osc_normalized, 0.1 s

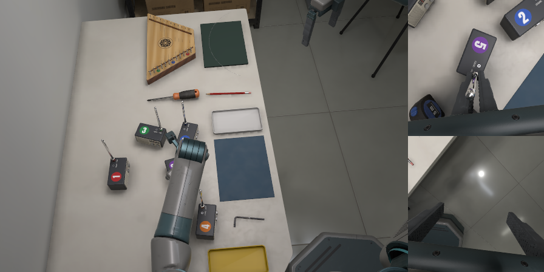R 720 -334 213, 0 0 -100, 0 -100 0, 128. L 653 335 71, 23 2 -97, 12 -99 1, 10. Camera 228 550 1126, 41 -30 -86, -64 -77 -4

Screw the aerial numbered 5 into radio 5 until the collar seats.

[0.000, 0.000, 0.000, 0.000, 0.000, 0.000, -1.00, -0.001, 0.008, 0.000, -0.010, 0.006, -0.196, 0.99]
